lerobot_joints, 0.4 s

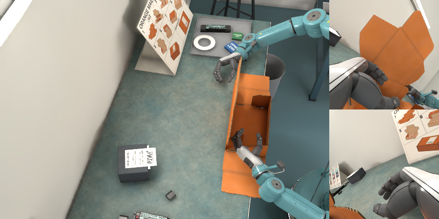R joints 81 48 -97 60 10 44 143, 638 -215 844, -9 96 -27, 100 9 0, 21, tips 15 29 124, 21 64 125, 4 65 125. L joints 16 22 -12 108 95 -40 14, 507 74 886, -3 -100 -8, -99 4 -14, 45, tips 21 -19 124, 21 -79 125, 6 -79 126. Torso joints 205. Base. Camera 577 889 2114, 18 -57 -80, -97 -23 -5
{"right_j1.pos": 80.6, "right_j2.pos": 47.6, "right_j3.pos": -97.2, "right_j4.pos": 59.5, "right_j5.pos": 10.1, "right_j6.pos": 43.7, "right_j7.pos": 142.7, "right_grip.pos": 22, "right_thumb_x.pos": 15.0, "right_thumb_y.pos": 28.7, "right_thumb_z.pos": 124.4, "right_index_x.pos": 20.7, "right_index_y.pos": 64.4, "right_index_z.pos": 125.1, "right_middle_x.pos": 4.0, "right_middle_y.pos": 65.0, "right_middle_z.pos": 125.0, "left_j1.pos": 16.5, "left_j2.pos": 21.5, "left_j3.pos": -11.6, "left_j4.pos": 107.7, "left_j5.pos": 94.9, "left_j6.pos": -39.6, "left_j7.pos": 14.2, "left_grip.pos": 47, "left_thumb_x.pos": 21.0, "left_thumb_y.pos": -18.6, "left_thumb_z.pos": 124.3, "left_index_x.pos": 21.0, "left_index_y.pos": -78.7, "left_index_z.pos": 125.0, "left_middle_x.pos": 5.9, "left_middle_y.pos": -78.9, "left_middle_z.pos": 125.5, "t1.pos": 204.5, "forward.pos": 0.0, "left.pos": 0.0, "turn_left.pos": 0.0}

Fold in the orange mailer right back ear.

{"right_j1.pos": 80.9, "right_j2.pos": 46.0, "right_j3.pos": -97.2, "right_j4.pos": 58.5, "right_j5.pos": 10.0, "right_j6.pos": 42.7, "right_j7.pos": 143.0, "right_grip.pos": 22, "right_thumb_x.pos": 15.3, "right_thumb_y.pos": 28.6, "right_thumb_z.pos": 125.0, "right_index_x.pos": 20.7, "right_index_y.pos": 64.6, "right_index_z.pos": 125.2, "right_middle_x.pos": 4.0, "right_middle_y.pos": 65.2, "right_middle_z.pos": 125.0, "left_j1.pos": 15.8, "left_j2.pos": 20.7, "left_j3.pos": -11.4, "left_j4.pos": 106.6, "left_j5.pos": 95.8, "left_j6.pos": -39.8, "left_j7.pos": 12.6, "left_grip.pos": 51, "left_thumb_x.pos": 15.5, "left_thumb_y.pos": -15.4, "left_thumb_z.pos": 124.2, "left_index_x.pos": 21.0, "left_index_y.pos": -78.4, "left_index_z.pos": 125.1, "left_middle_x.pos": 3.8, "left_middle_y.pos": -79.3, "left_middle_z.pos": 125.5, "t1.pos": 204.0, "forward.pos": 0.0, "left.pos": 0.2, "turn_left.pos": 0.0}
